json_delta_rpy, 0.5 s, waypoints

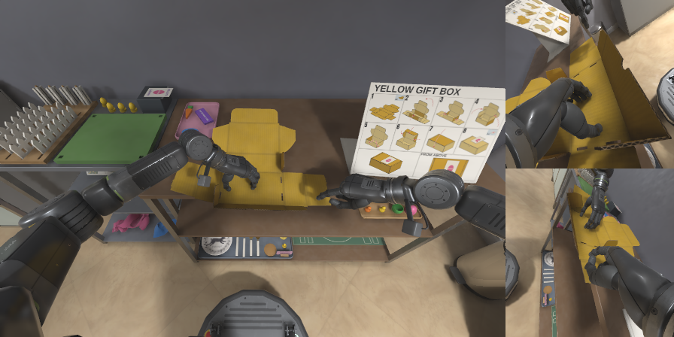R 368 -250 880, 8 12 -99, 53 83 15, 0, tips 33 78 95, 28 109 122, 5 40 64, -10 38 58, -22 37 55. L 461 42 837, 1 -1 -100, -15 99 -1, 64, tips 15 -9 124, 20 -87 126, 4 -88 125, -12 -89 122, -27 -91 109. Base. Head 0 49. Camera 80 -2 1395, 64 1 -77, 1 -100 0

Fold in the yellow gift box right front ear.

{"right": {"position": {"x": -46.8, "y": 35.7, "z": -59.8}, "rotation": {"roll": 3.0, "pitch": -1.4, "yaw": -9.2}, "thumb": {"thumb_x": 0.6, "thumb_y": -0.1, "thumb_z": 0.2}, "middle": {"middle_x": 0.4, "middle_y": -0.3, "middle_z": 0.2}, "ring": {"ring_x": -0.1, "ring_y": -0.6, "ring_z": 0.7}, "little": {"little_x": 0.4, "little_y": 0.0, "little_z": 0.4}}, "left": {"position": {"x": -3.0, "y": 3.3, "z": -13.2}, "rotation": {"roll": 0.5, "pitch": 0.5, "yaw": -0.1}, "grip": 0.69, "thumb": {"thumb_x": -0.4, "thumb_y": 2.6, "thumb_z": 0.3}, "index": {"index_x": 0.5, "index_y": -0.4, "index_z": 0.2}, "middle": {"middle_x": 0.3, "middle_y": -0.1, "middle_z": 0.6}, "ring": {"ring_x": -0.1, "ring_y": 0.1, "ring_z": 0.0}, "little": {"little_x": 0.0, "little_y": 0.0, "little_z": 0.1}}, "head": {"pan": -0.1, "tilt": -0.1}}
